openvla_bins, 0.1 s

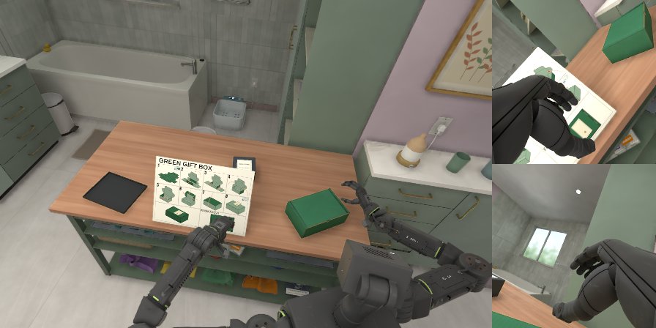R 429 122 1198, -66 -13 74, -2 -98 -19, 52, tips 13 7 104, 17 71 105, 4 71 105, -10 72 102, -23 73 92. L -72 259 1019, 4 53 85, -45 77 -46, 51, tips 13 -7 104, 18 -71 105, 3 -71 106, -11 -72 103, -23 -74 92. Base. Camera 1074, 8 -71 -70

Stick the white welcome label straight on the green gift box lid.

128 128 128 128 128 128 163 128 128 128 128 128 128 128 128 128 128 128 128 128 128 128 128 128 128 128 128 128 162 128 128 128 128 128 128 128 128 128 128 128 128 128 128 128 132 153 125
